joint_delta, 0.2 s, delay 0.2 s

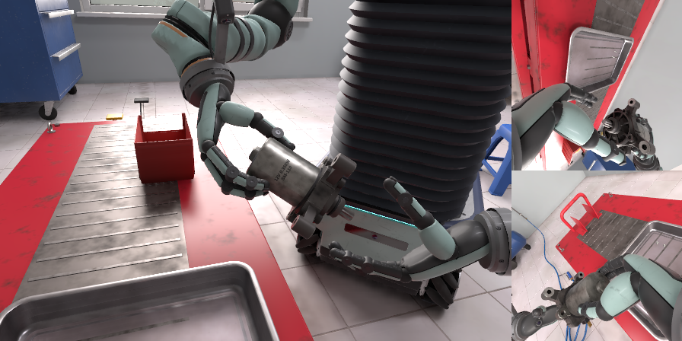R joints 38 14 2 86 76 -76 66, 597 -98 482, -13 92 -37, 84 -10 -53, 40, tips 13 13 105, 17 66 105, 3 66 105. L joints 45 7 -3 49 116 -72 79, 577 4 433, 16 -90 41, -21 37 90, 81, tips 13 9 104, 18 -88 105, 3 -88 105. Torso joints 21. Camera 874 32 633, -78 -42 -46, -49 87 3

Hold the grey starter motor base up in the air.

R498500501501505501497485t504537487i500479495m501482495 L509450487512472562511499t500498501i500502501m500502500
